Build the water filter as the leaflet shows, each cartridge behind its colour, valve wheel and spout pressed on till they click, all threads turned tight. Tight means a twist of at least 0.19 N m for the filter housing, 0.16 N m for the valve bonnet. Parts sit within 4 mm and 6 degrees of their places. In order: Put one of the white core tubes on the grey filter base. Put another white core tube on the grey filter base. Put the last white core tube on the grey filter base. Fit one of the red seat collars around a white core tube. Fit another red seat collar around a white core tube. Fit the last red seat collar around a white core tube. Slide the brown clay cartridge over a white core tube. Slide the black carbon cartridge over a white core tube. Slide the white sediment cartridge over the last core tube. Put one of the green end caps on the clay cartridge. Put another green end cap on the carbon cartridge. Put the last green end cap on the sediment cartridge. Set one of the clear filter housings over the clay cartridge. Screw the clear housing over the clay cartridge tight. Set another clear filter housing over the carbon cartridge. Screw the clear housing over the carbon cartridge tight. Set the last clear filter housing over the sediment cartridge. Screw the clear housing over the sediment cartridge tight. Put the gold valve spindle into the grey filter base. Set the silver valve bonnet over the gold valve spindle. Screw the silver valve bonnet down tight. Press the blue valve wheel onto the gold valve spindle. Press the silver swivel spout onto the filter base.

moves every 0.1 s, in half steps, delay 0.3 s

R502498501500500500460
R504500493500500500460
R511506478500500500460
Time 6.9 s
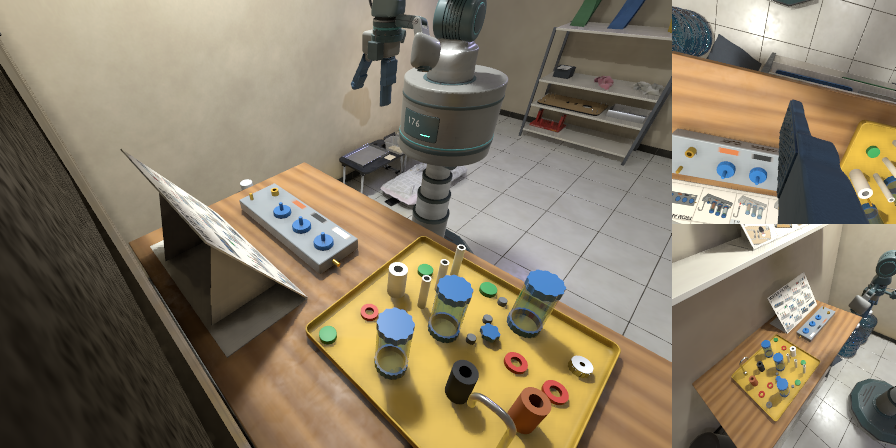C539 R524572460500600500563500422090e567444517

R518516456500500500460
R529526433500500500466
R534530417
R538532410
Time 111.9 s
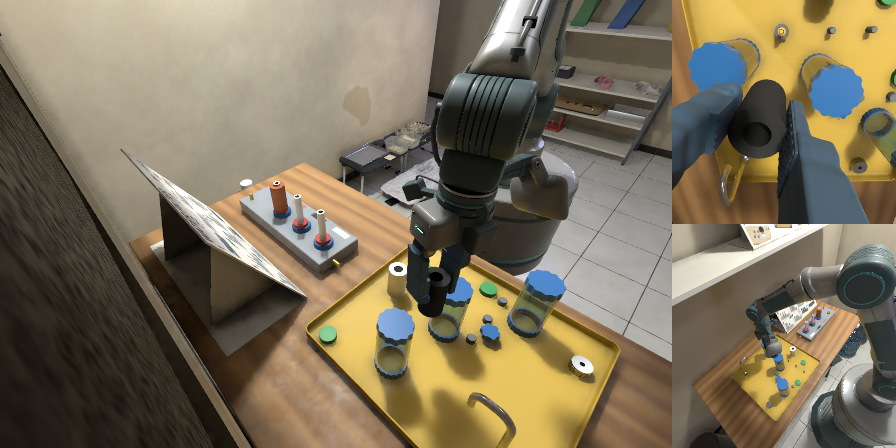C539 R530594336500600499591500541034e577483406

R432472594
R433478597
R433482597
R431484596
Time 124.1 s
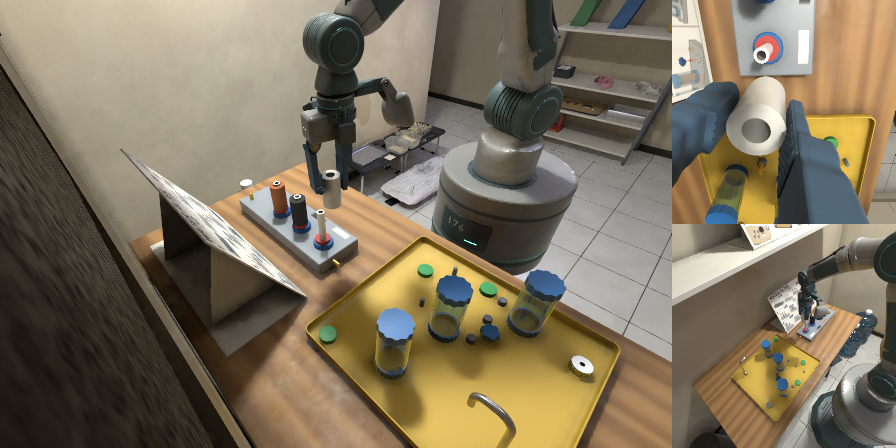C539 R492590394501600499591500541036e567479430

R502510501
hold
hold
hold
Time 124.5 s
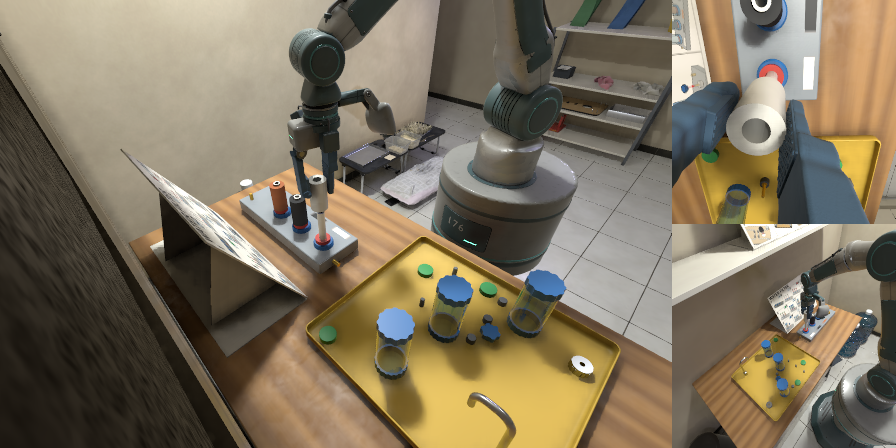C539 R488595397500600500591500541036e564481430

hold
hold
R505498498
hold
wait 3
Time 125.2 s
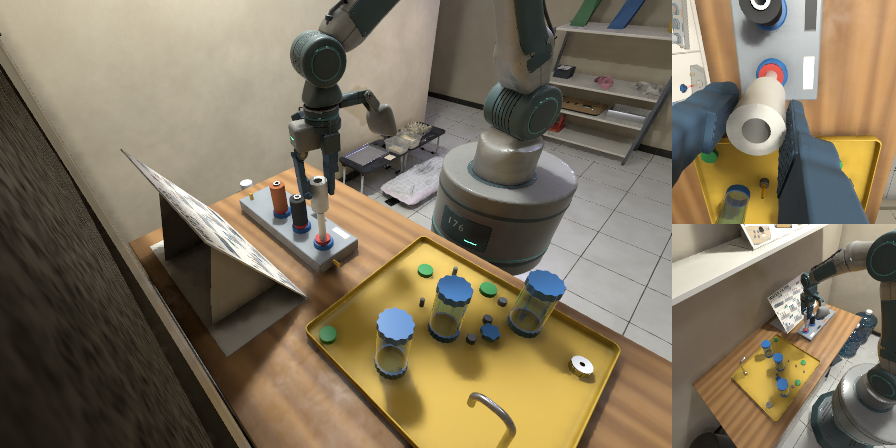C539 R488595397500600500591500541036e564481430

R500502500
R500506500
R502510501
R502508501
R503508499
R503506499
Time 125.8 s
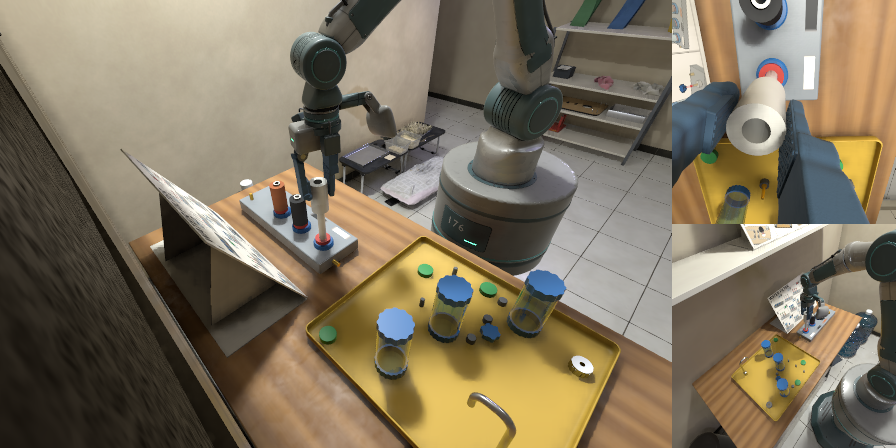C539 R488596397500600500591500541036e563481429

R504504500
hold
hold
hold
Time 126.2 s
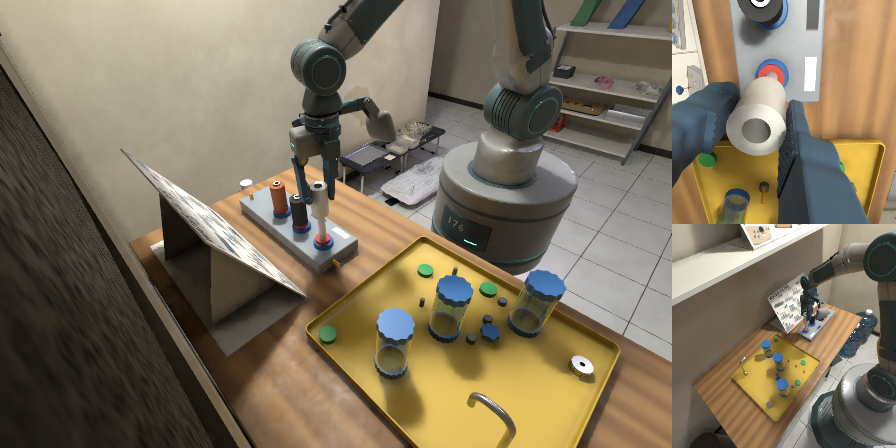C539 R488598397500600500591500541036e562482429

R500512500
R502532501
R502554501
R502564501
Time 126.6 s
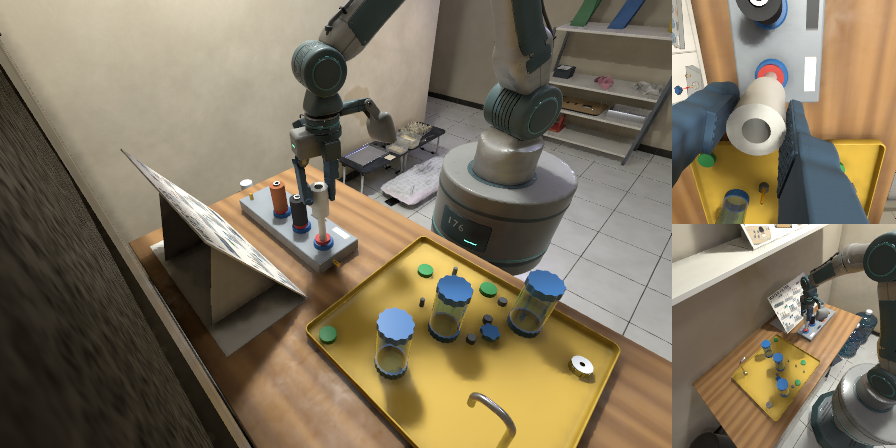C539 R488599397500600500591500541036e562482429

R502558501
R503544499
R504526500
R504514500
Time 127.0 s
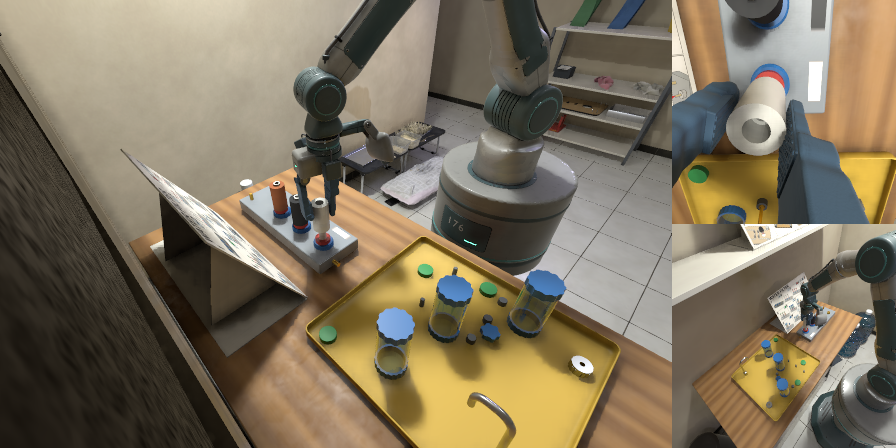C539 R488612397500600500591500541036e556486426

R502504501
R502500501
hold
hold
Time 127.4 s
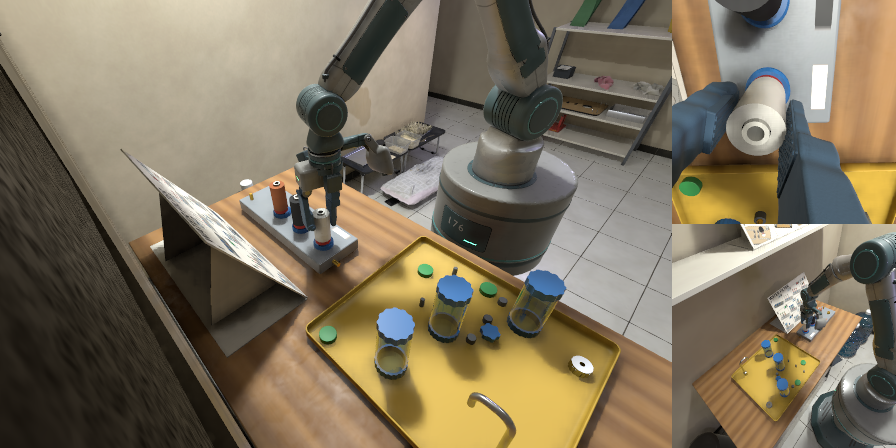C539 R488616397500600500591500541036e554487425

R503498499500500500510
hold
hold
hold
hold
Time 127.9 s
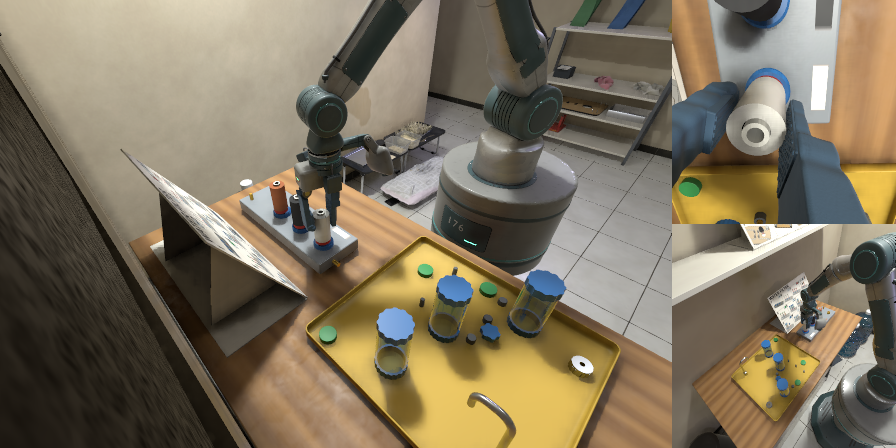C539 R488616397500600500591500541046e553487425

hold
R505496503
R507492503
R505478503
R504462502
R502448501
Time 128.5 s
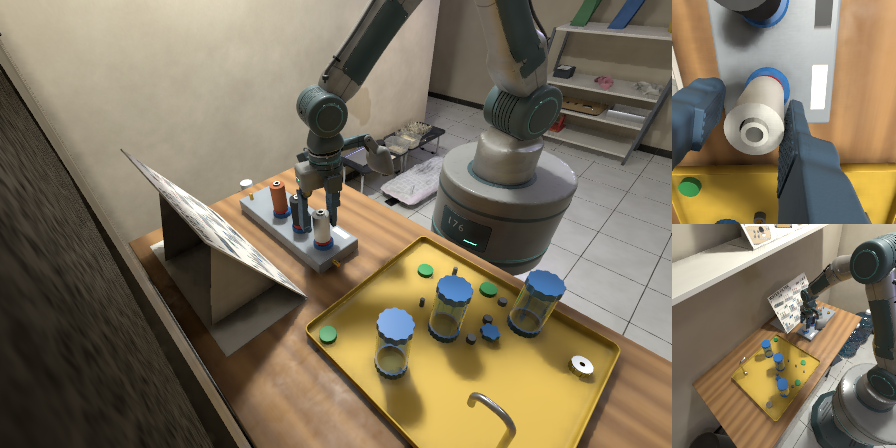C539 R489616397500600500591500541047e554487425

R504440500
R515436496
R533438491501500498500
R564454481502500496500
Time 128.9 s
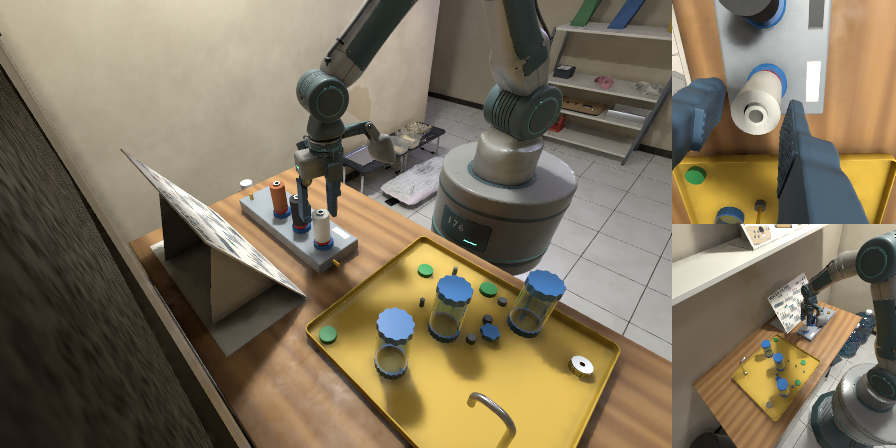C539 R489607397500600500591500541047e559484427

R591474474502500496500
R606500469502500495500
R609520468502500495500
R603542470501500494500
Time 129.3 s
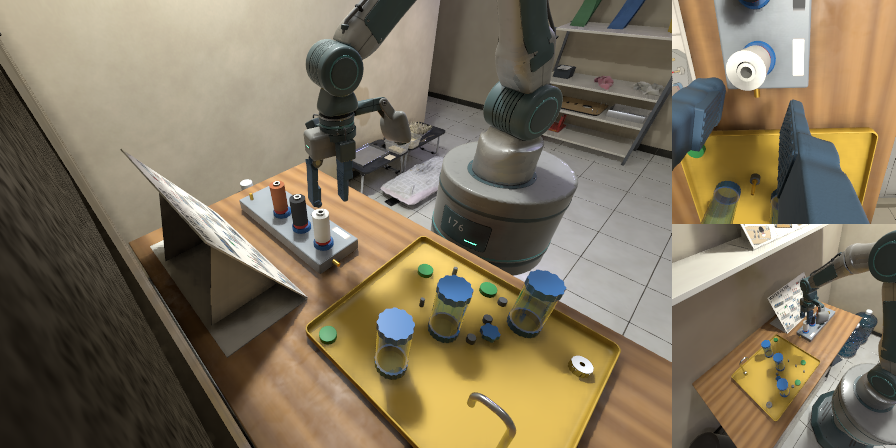C539 R501597394501600501591498541047e570478429

R600554472501500494500
R595562472501500494500
R593566473
R587572475500500496500
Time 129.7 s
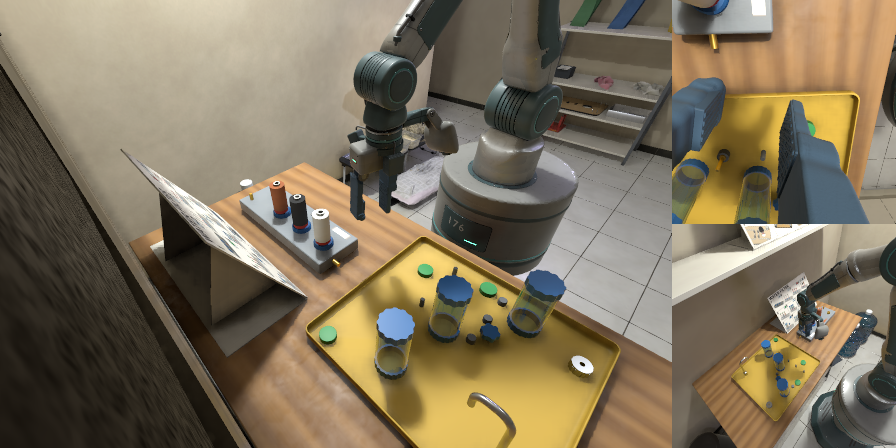C539 R522605387504600502591495541047e577476427

R582576477500500496500
R565578480500500496500
R549574488500500496500
R527558494
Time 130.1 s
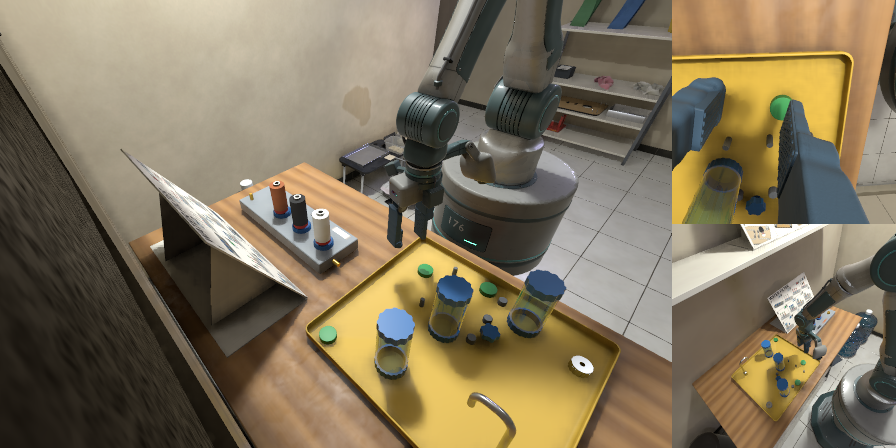C539 R540620382507600504591492541047e576479419

R513538499
R504516502
R502504501
hold
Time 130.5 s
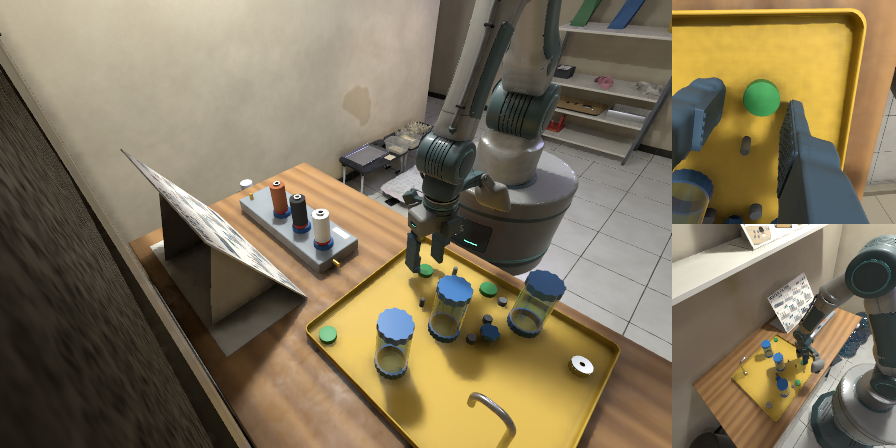C539 R547632380509600504591490541047e571484410

hold
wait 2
R498498504
hold
hold
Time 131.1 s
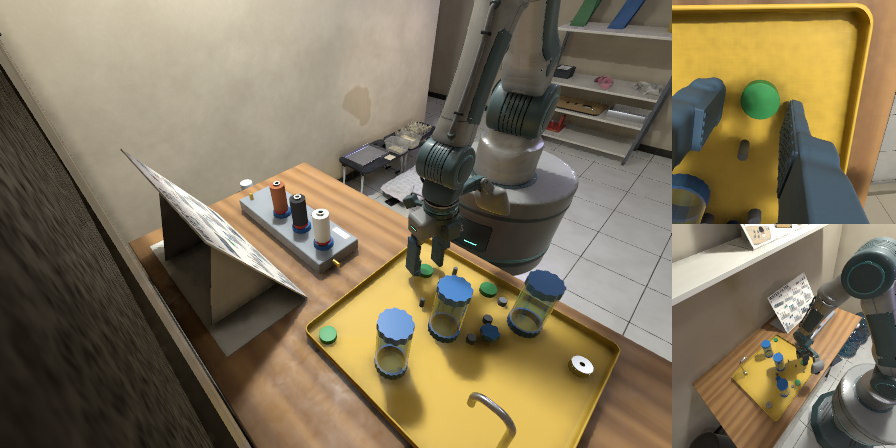C539 R547633380509600504591490541047e571484410

hold
R502498501500500500495
R501502503
R499506502
R499508502
R499508502
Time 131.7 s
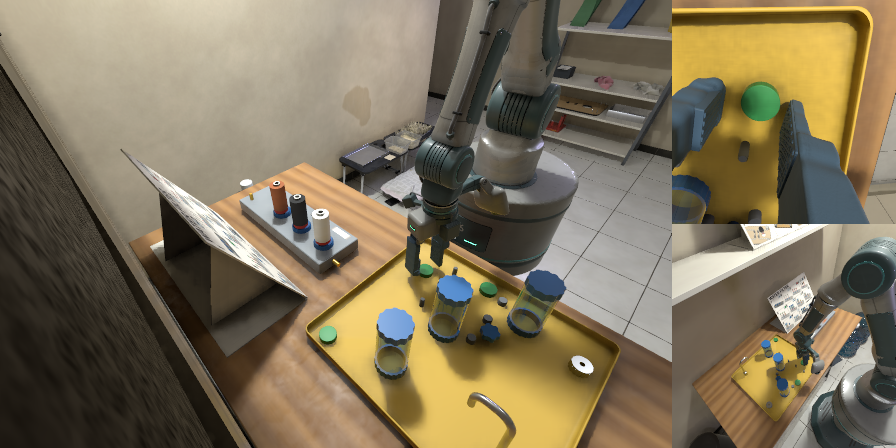C539 R546633380509600504591490541047e570484410

R499508502
R501508503
R502508501
R502508501
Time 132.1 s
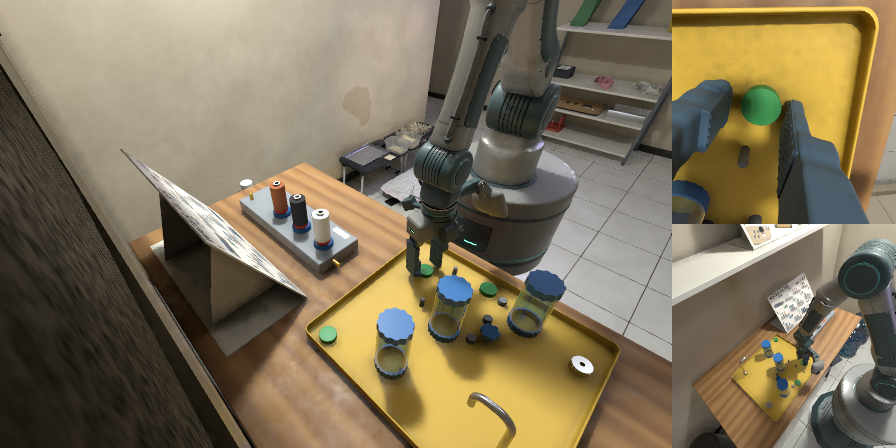C539 R546635380509600504591490541042e569485408

R500508500
R500508500
R501508503
R501506503
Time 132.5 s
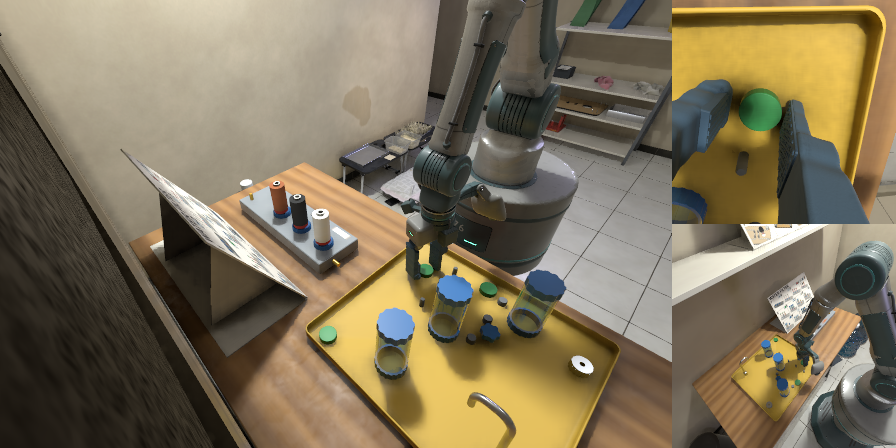C539 R546638380509600504591490541042e567487407

R501498503
hold
hold
hold
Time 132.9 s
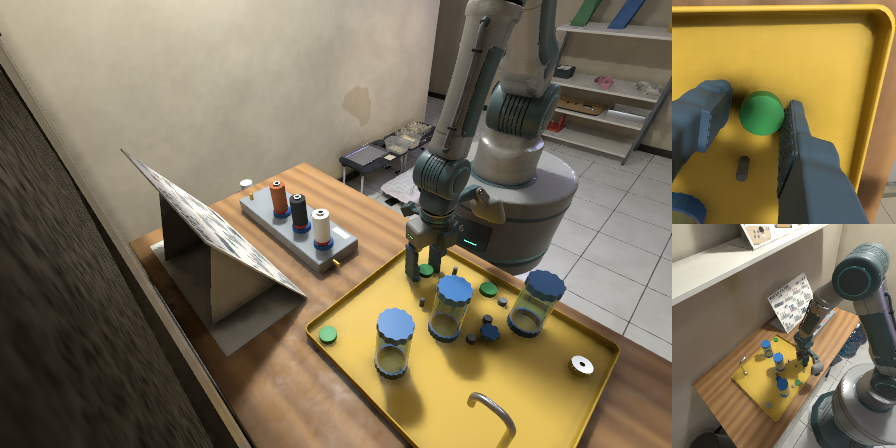C539 R546639380508600503591491541041e567487406

hold
hold
R502498501500500500490
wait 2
R501498503
R501496503
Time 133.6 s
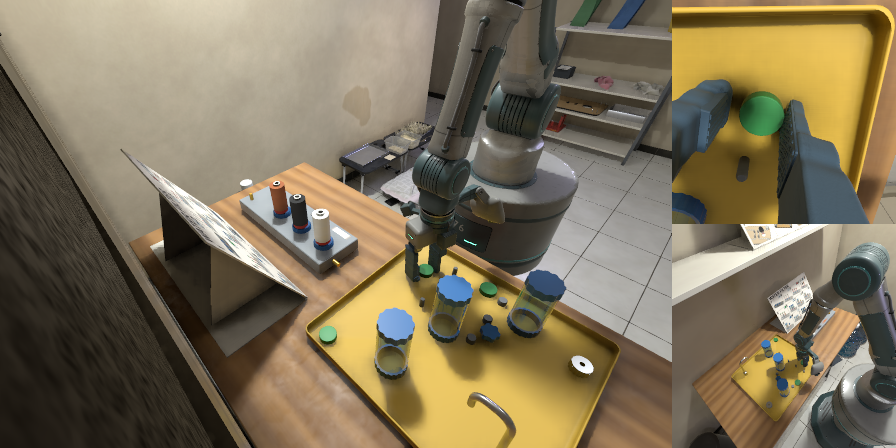C539 R546639380509600504591491541042e567487406

R500482504
R496462505
R479440513
R459424524
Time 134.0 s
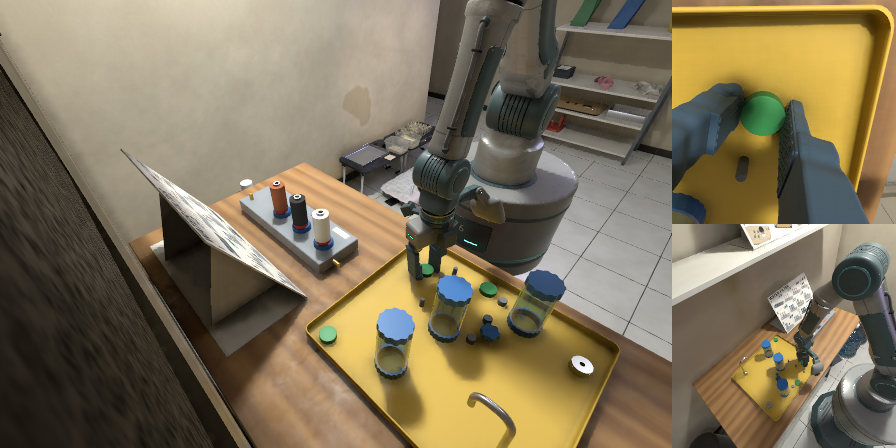C539 R546638380509600504591490541033e568487407

R440422535
R428430543
R419438548
R414442549
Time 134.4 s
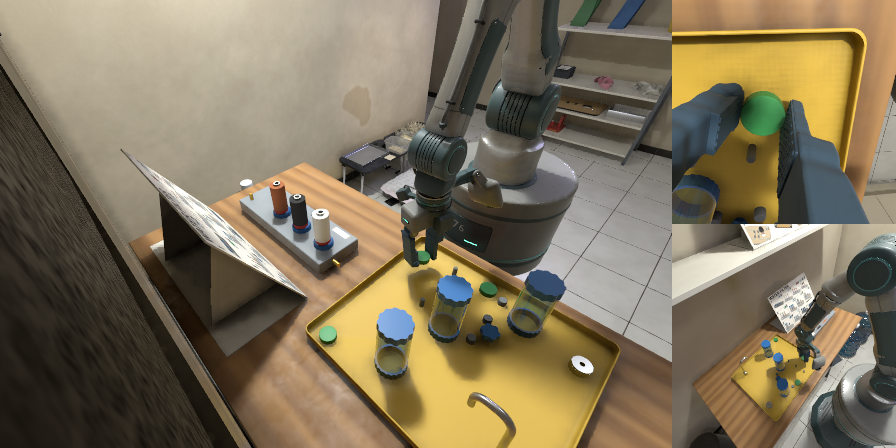C539 R540626383509600503591491541033e572480418

R414444550
R414444550
R414444549
R414444549
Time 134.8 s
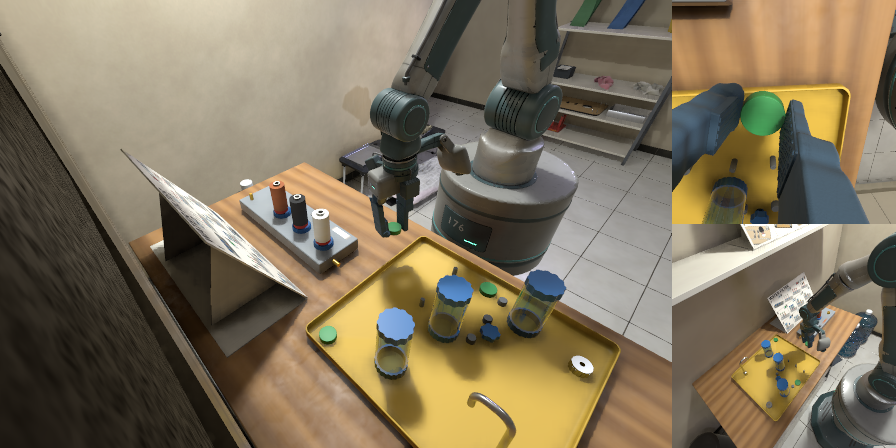C539 R523613393509600503591490541033e571478427

R414446551
R414448550
R412454550
R409460551
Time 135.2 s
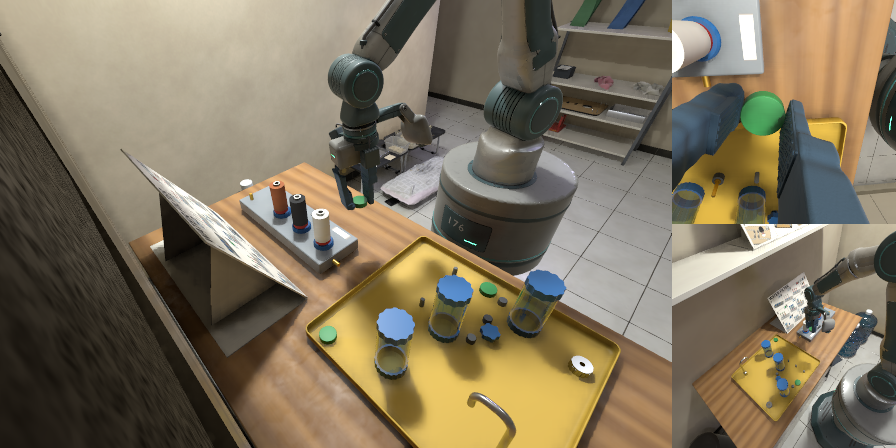C539 R505601403509600503591490541033e568479432

R408468553
R406476554
R405486556
R406498554
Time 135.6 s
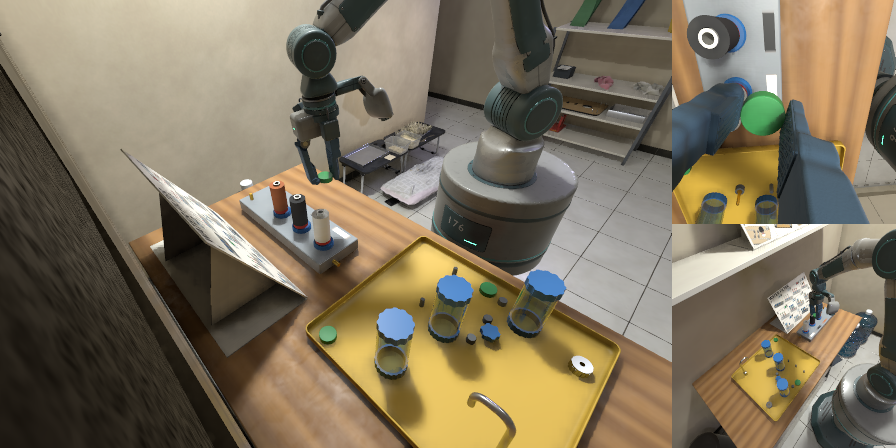C539 R486593413509600503591490541033e559482435

R421518545
R440534534
R465538520
R485532509
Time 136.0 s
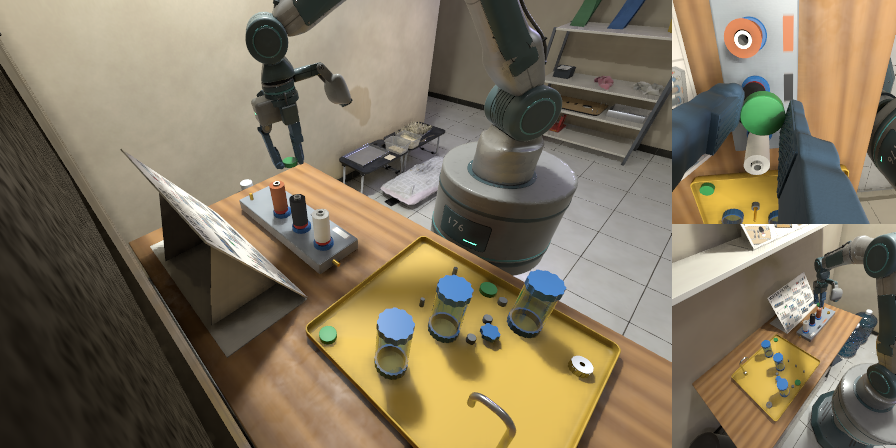C539 R466591425510599503591490541033e545490438

R499518502
hold
hold
hold
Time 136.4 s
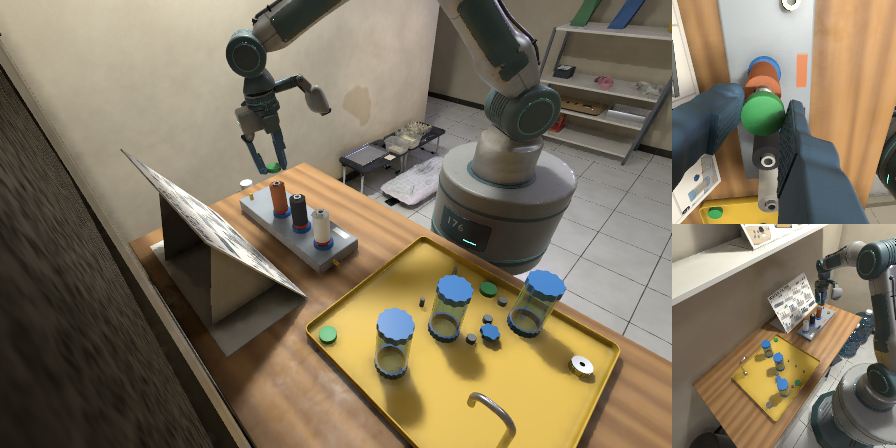C539 R459599429509600503591490541033e540495438

hold
hold
R505496498
hold
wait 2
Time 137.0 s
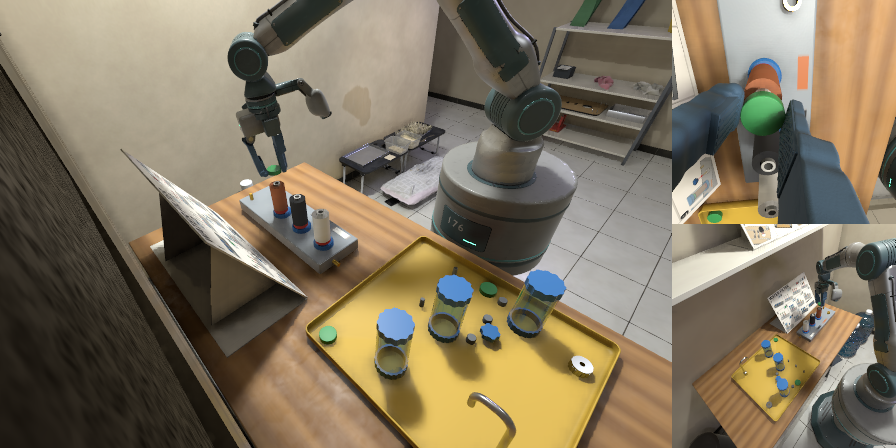C539 R459599428509600503591491541033e540494438

R503498499
R503502499
R503506499498500499500
R503508499
R503508499496500498500
R504508500
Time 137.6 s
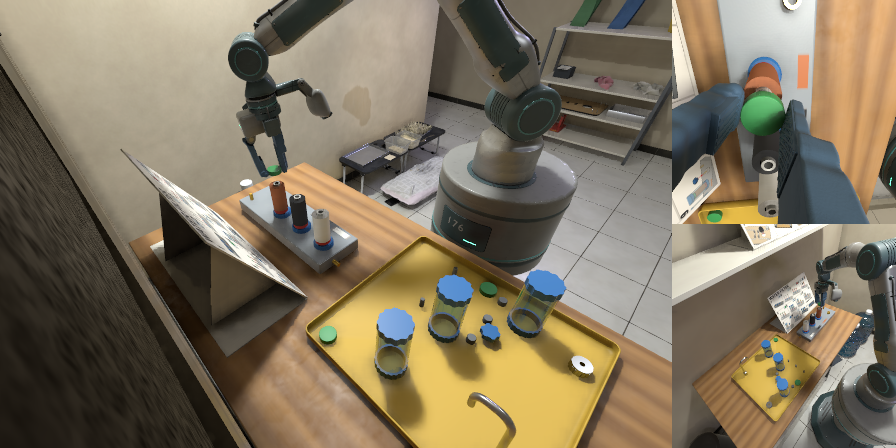C539 R459599428509600503591491541033e539495438

R504508502498500499500
R504508500498500499500
R503510499
R503510499498500499500
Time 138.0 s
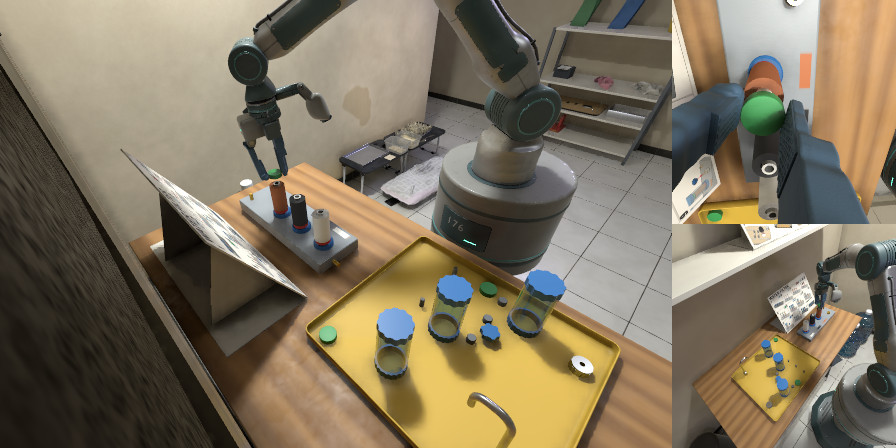C539 R459602428510600501591490541033e538496439

R503508499
R503508499
R503508499
R503508499
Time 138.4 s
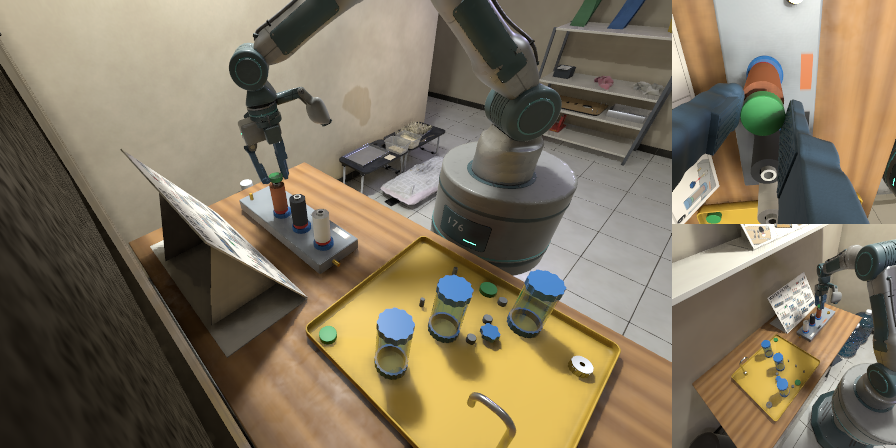C539 R459604428511599500590490541033e537497439

R504508502
R504508502
R504510502
R503506499
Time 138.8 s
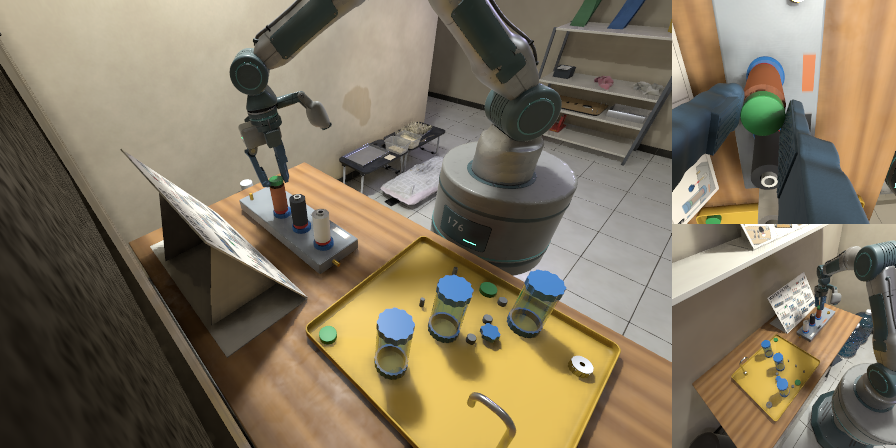C539 R459606428511599500590490541033e536497439

R503496499
hold
hold
hold
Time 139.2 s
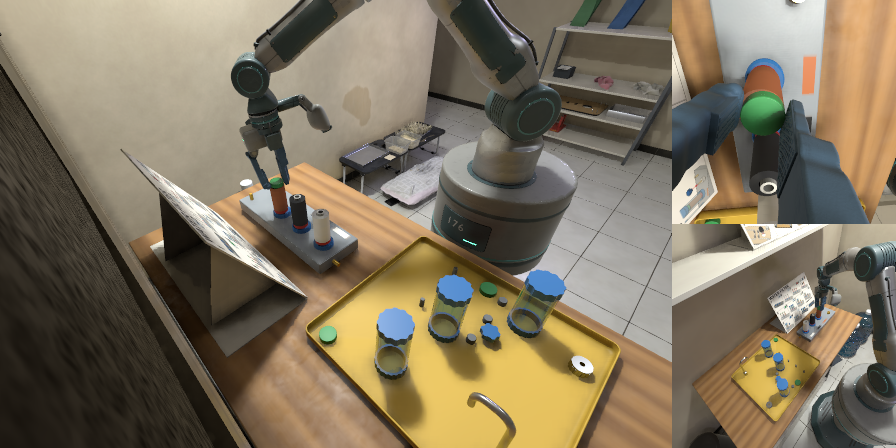C539 R459608428510599500591490541033e536498439

hold
hold
R503498499500500500503
hold
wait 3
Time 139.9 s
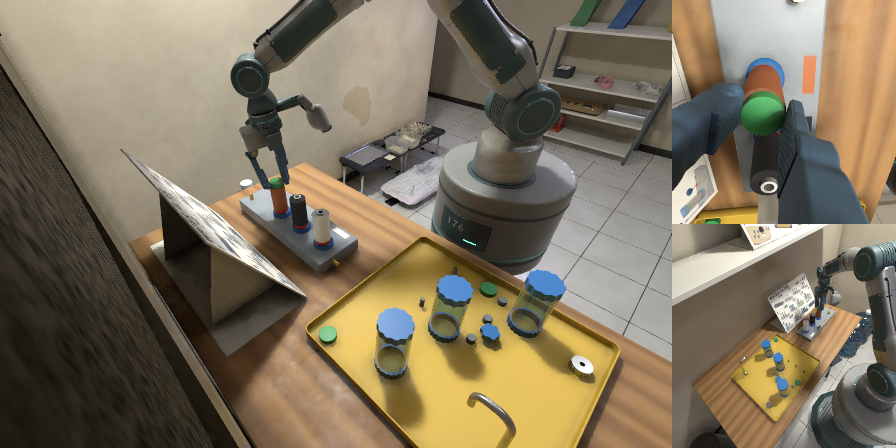C539 R459608428511599500590490541034e536498439

hold
R504496502500500500507
hold
hold
R503498499
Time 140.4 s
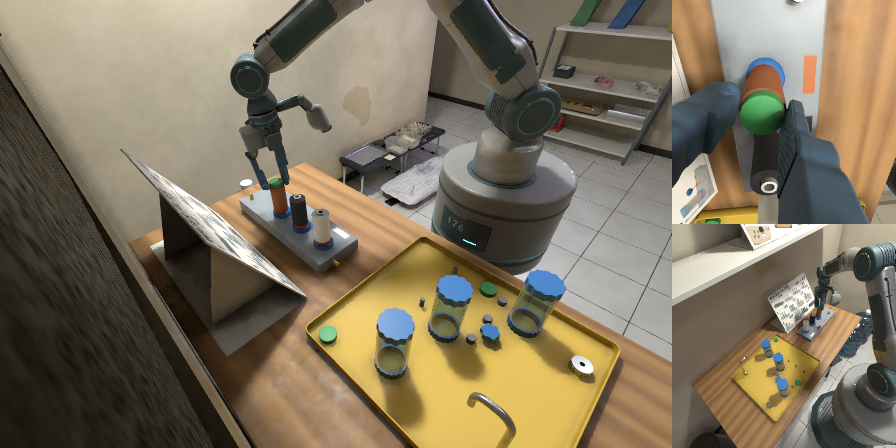C539 R459608428511599500590490541040e536498439

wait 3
R506496500
R508492501
R508478501
R506462500
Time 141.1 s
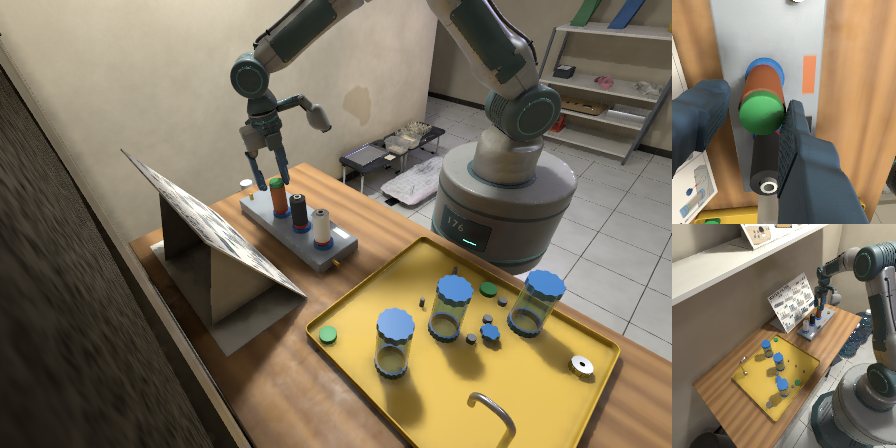C539 R460608428511599500590490541043e536498439

R518444494500496500500
R533436483502492501500
R564444467502486501500
R587464454500480500500
